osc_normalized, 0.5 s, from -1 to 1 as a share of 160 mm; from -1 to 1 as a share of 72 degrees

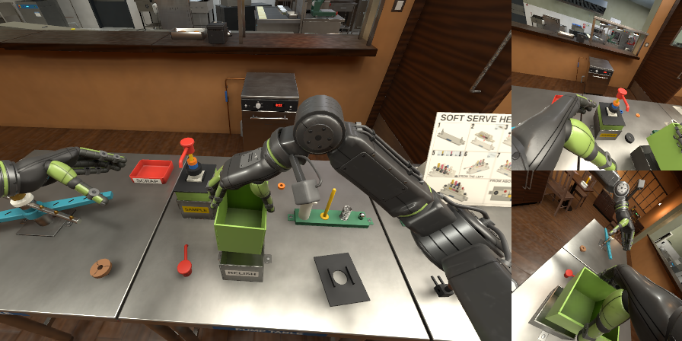R 364 96 1090, 7 7 -100, -10 99 6, 96, tips 14 -12 123, 21 103 125, 4 97 125, -12 97 122, -27 96 106. L 363 375 1115, 25 -73 -64, -94 -33 0, 96, tips 15 12 123, 21 -106 124, 4 -106 125, -13 -107 122, -28 -104 102. Base. Head 11 43. Camera 103 19 1435, 72 13 -68, 18 -98 0

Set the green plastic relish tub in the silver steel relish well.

[-0.021, 0.013, -0.136, -0.001, 0.000, 0.013, -0.69, 0.000, 0.000, 0.000, 0.000, 0.000, 0.000, 0.000, 0.000, 0.000, 0.000, 0.000, 0.000, 0.000, 0.000, 0.000, 0.000, 0.000, 0.000, 0.000, 0.000, 0.000, -1.00, 0.000, 0.000, 0.000, 0.000, 0.000, 0.000, 0.000, 0.000, 0.000, 0.000, 0.000, 0.000, 0.000, 0.000, 0.000, 0.000, 0.000, 0.000, 0.000, 0.000]
